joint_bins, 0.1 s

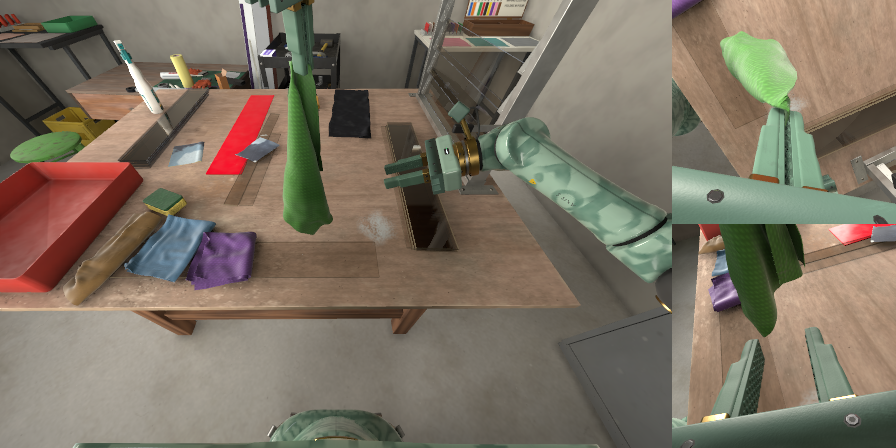R joints 69 48 -54 96 135 -64 -37, 561 -112 200, 14 90 -41, 99 -15 2, 34. L joints 142 9 -108 66 157 -111 144, 565 47 396, 21 1 -98, 80 -58 16, 2. Torso joints 248. Base. Head 0 50. Camera 182 0 497, 64 0 -77, 0 -100 0

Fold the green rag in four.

126 120 130 122 127 134 124 70 128 128 128 128 128 128 128 0 128 128 128 128 128 128
